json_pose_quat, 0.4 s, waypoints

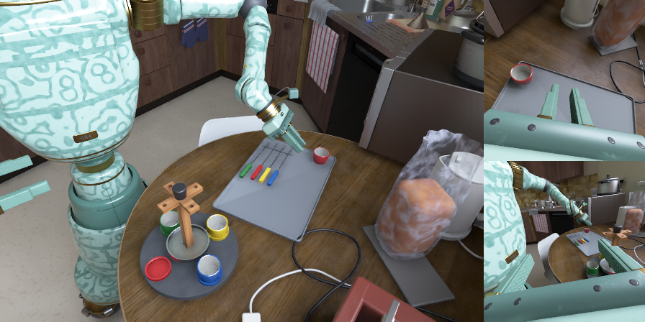R 375 -107 262, -22 97 -7, 97 22 11, 110. L 429 520 125, 58 44 -68, 61 -79 1, 20. Base. Camera 938 8 648, -65 41 -64, 52 85 1
{"right": {"position": [0.375, -0.107, 0.262], "rotation": [0.507, -0.424, -0.596, -0.456], "gripper": 0.110}, "left": {"position": [0.429, 0.520, 0.125], "rotation": [0.125, -0.868, -0.296, -0.379], "gripper": 0.020}, "base": [0.000, 0.000, 0.000]}

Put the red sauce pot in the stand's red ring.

{"right": {"position": [0.376, -0.107, 0.262]}, "left": {"position": [0.430, 0.609, 0.108], "rotation": [0.193, -0.801, -0.447, -0.349]}}
